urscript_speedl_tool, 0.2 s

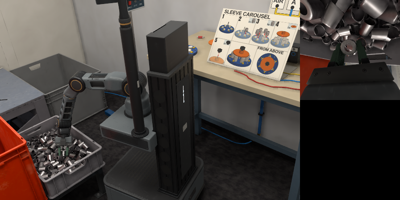R -644 1159 1441, -10 88 -46, 96 20 17, 33. Base. Camera 1543, -5 50 87, 100 9 0

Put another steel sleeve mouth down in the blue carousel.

speedl(in_tool([-0.032, -0.002, -0.068, 0.00, 0.00, 0.00]), a=5)
rq_move(253)
set_base([0.000, 0.000, 0.00])
